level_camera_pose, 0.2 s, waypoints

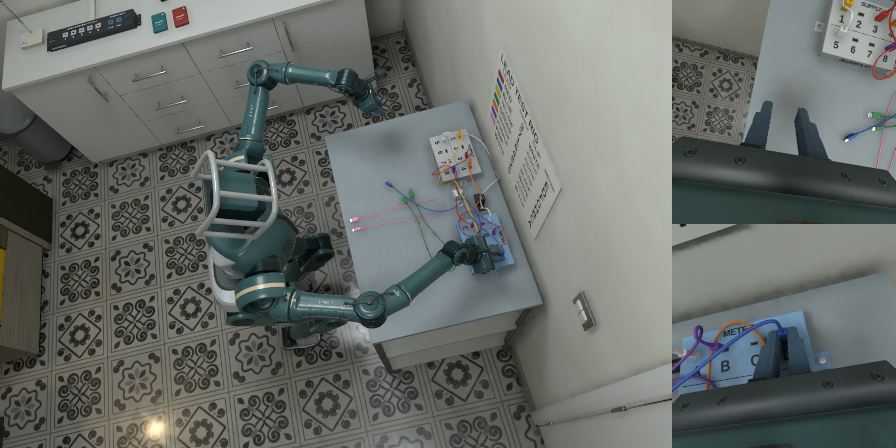R 259 1650 562, 71 69 15, 20 2 -98, 11. L -89 1524 1070, 43 90 8, 20 0 -98, 29. Base. Camera 1699, -15 91 39, 99 16 0
R565912390571569515520502402011 L478881518543590508520500402029 B500500500

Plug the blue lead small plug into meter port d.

R565912390571568516520502402026
